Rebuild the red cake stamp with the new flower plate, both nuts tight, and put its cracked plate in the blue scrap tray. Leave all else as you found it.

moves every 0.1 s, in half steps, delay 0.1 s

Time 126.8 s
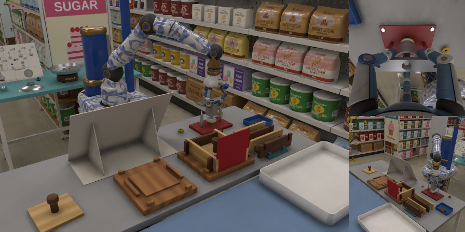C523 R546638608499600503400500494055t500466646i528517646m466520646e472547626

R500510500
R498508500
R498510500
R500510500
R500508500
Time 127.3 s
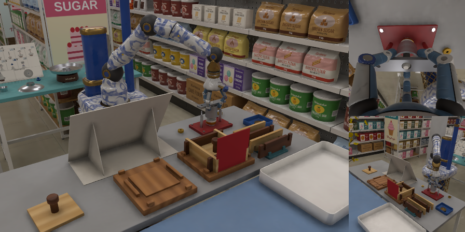C523 R545642608499600503400499494055t500466646i528517646m466520646e473548626

R500508500
R500510500
R500510500
R498508500
R498510500
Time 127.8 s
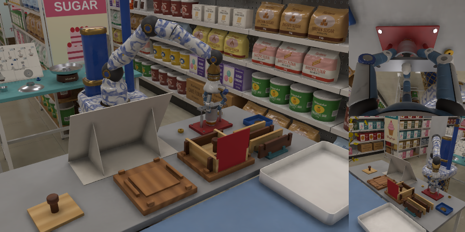C523 R546645608499600503400499494055t500466646i528517646m466520646e474549626

R500510500
R500510500
R500510500
R498510502
R500508502
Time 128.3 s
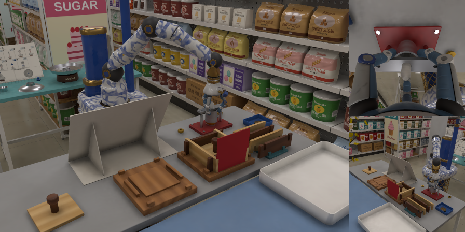C523 R546648608499600503400499494055t500466646i528517646m466520646e475550625

R500508500
R500508500t499506498i492500498m515492495
R500510500
R500510500
R498508500
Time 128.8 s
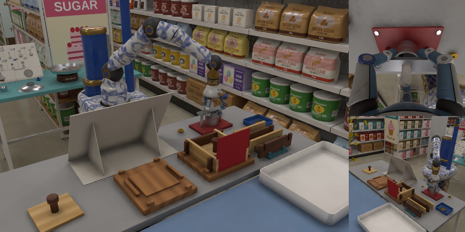C523 R546651609499600503400499494055t500467646i529518646m466520646e476551625

R498506500
R500504500
hold
hold
Rt500504499i493499499m512493497
R500498500t500502500i497500500m505497499
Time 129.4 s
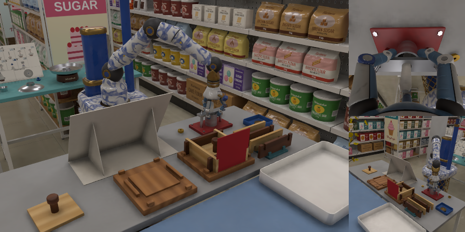C523 R546652609499600503400499494056t500466646i529518646m466520646e476551625

R500496500t500499500i501500500m499500500
Rt500499500i501501500m499501500
Rt500498500i502501500m499501500
R498498500t500498500i502502500m499501500
Rt500494500i506504500m496502500
Rt500489500i508504500m494503500
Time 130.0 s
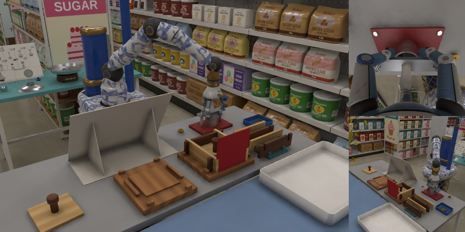C523 R545652609499600503400500494063t500462646i532520646m463522647e476551625

Rm495502500
R500496500t500495500i505502500m499500500
R500484500e494496494
R500468500
R500438498
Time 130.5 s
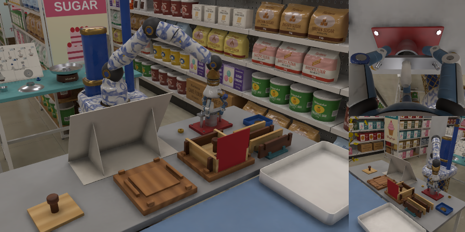C523 R545648608499600503400500494076t500454646i539523646m460523647e475550625

R502414502500494498500t500503501i498499501m502499500
R504412514498472492500t500508501i493496501m507496500
R507428524494446486500t500512500i490494500m510494500
R511462532489424480500t500512500i490494500m510494500
R513496536485410478500t500501500i497498500m504498500
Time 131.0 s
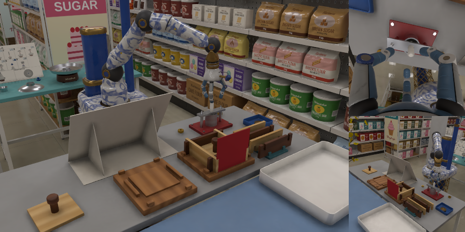C523 R548630614511599499414509451052t500467647i530517647m470517647e466541628

R515512540481406477500t500505499i494497499m505497499
R515516540477406477500t500503500i498499500m502499500
R515518542474406481500t500505500i496497500m504497500e484492496
R515520542472404487500t500503499i496497499m504498499
R517524542470402495500t500502500i499499500m501499500
